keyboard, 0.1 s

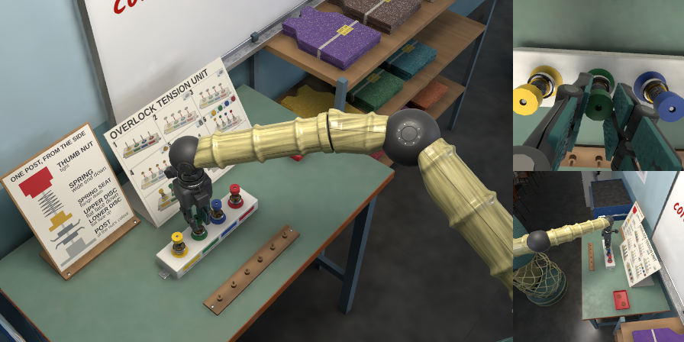R -162 1178 894, 0 100 0, 82 0 57, 23. Camera 1291, -1 75 67, 100 1 0

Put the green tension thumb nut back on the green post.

> e1 z15
